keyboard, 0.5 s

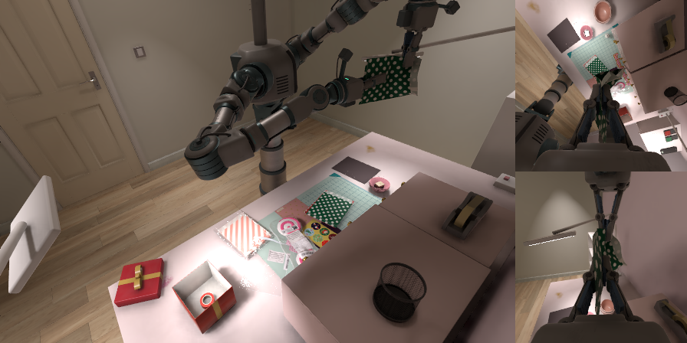R 325 260 749, 92 -6 39, 38 -7 -92, 2. L 405 226 771, 0 100 0, 13 0 -99, 2. Base. Camera 817, -5 60 80, 100 9 0

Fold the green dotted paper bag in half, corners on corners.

R> d1 f4 s5 i4 l2 x2 L> q13 x2
